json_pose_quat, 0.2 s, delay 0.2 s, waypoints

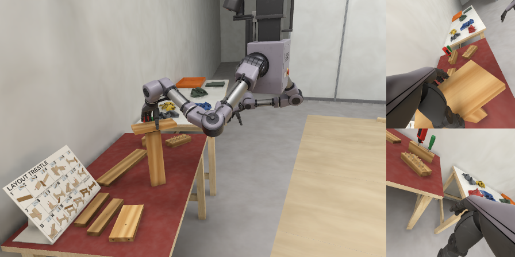R 309 -380 123, 0 -1 -100, 97 -26 0, 96, tips 15 -12 123, 26 105 124, 5 106 125, -16 106 122, -40 102 103. L 489 405 355, -4 4 -100, -71 70 5, 94, tips 15 -5 126, 27 -114 118, 5 -114 121, -17 -113 118, -40 -105 102. Base. Camera -263 1494 801, 42 -84 -34, -90 -42 -6
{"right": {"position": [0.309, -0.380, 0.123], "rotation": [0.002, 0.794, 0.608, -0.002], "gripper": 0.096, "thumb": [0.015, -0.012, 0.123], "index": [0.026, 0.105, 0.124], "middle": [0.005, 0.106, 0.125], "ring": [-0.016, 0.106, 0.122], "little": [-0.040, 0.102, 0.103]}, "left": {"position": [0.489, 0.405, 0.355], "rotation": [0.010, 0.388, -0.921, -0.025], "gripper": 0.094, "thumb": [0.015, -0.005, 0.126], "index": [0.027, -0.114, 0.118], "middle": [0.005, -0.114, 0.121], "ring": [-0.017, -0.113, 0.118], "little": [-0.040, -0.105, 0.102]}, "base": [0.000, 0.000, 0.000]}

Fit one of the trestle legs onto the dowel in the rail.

{"right": {"position": [0.310, -0.380, 0.122]}, "left": {"position": [0.489, 0.405, 0.351], "rotation": [0.013, 0.392, -0.919, -0.025], "gripper": 0.079, "thumb": [0.018, -0.051, 0.117], "index": [0.027, -0.095, 0.123], "middle": [0.005, -0.097, 0.124], "ring": [-0.017, -0.102, 0.121], "little": [-0.041, -0.106, 0.100]}, "base": [0.000, 0.000, -0.001]}
